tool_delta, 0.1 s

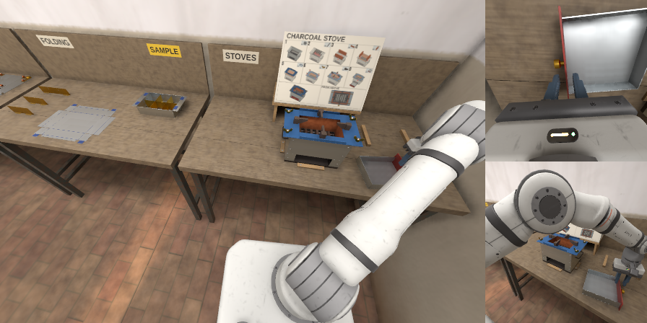R 698 614 479, 0 100 0, -100 0 5, 26. Base. Camera 674, 0 78 62, 100 0 0

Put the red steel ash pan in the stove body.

R500500524500500500500 B500500500
